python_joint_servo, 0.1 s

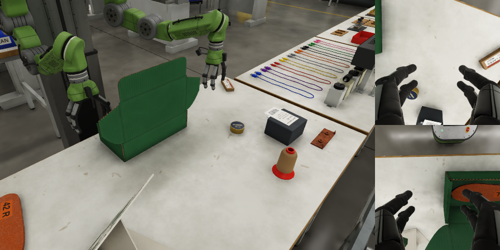R joints -3 -30 60 90 124 142 37, 443 -180 125, 17 0 -99, 0 100 0, 99, tips 18 -58 147, 18 57 147, -18 57 147, -18 -58 147. L joints 20 0 66 42 49 -132 -47, 545 360 128, 6 1 -100, -25 97 0, 84, tips 19 50 147, 18 -50 147, -18 -50 147, -18 51 147. Torso joints 788. Base. Camera 1182 -482 663, -55 58 -60, 71 70 3
right.servo_j([-0.055, -0.523, 1.055, 1.568, 2.156, 2.487, 0.644])
right.gripper.move(0.099)
right.move_thumb(0.018, -0.058, 0.147)
right.move_index(0.018, 0.057, 0.147)
right.move_middle(-0.018, 0.057, 0.147)
right.move_ring(-0.018, -0.058, 0.147)
left.servo_j([0.343, 0.007, 1.153, 0.726, 0.847, -2.297, -0.819])
left.gripper.move(0.084)
left.move_thumb(0.019, 0.050, 0.147)
left.move_index(0.018, -0.050, 0.147)
left.move_middle(-0.018, -0.050, 0.147)
left.move_ring(-0.018, 0.051, 0.147)
torso.move(0.788)
base.move(0.000, 0.000, 0.000)

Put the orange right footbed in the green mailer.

right.servo_j([-0.055, -0.526, 1.055, 1.570, 2.156, 2.487, 0.644])
right.gripper.move(0.100)
right.move_index(0.018, 0.058, 0.147)
right.move_middle(-0.018, 0.058, 0.147)
left.servo_j([0.344, 0.004, 1.155, 0.728, 0.848, -2.297, -0.819])
left.move_thumb(0.019, 0.051, 0.147)
left.move_index(0.018, -0.049, 0.147)
left.move_middle(-0.018, -0.051, 0.147)
